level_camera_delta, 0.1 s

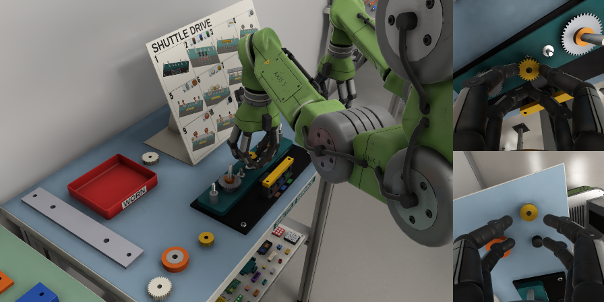R 293 598 1029, 0 100 0, 65 0 -76, 40, tips 18 -28 146, 18 28 147, -18 28 147, -18 -28 147. L 73 588 770, 0 100 -1, 91 0 42, 23, tips 18 20 146, 18 -19 146, -18 -5 146, -18 6 146. Base. Camera 1530, 1 59 80, 100 -2 0

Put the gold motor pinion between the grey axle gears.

R500500500500500500499t500500500i500500500m500500500r500501500 L500509500500500500485t500489496i500517494m500515492r500485493 B500500500
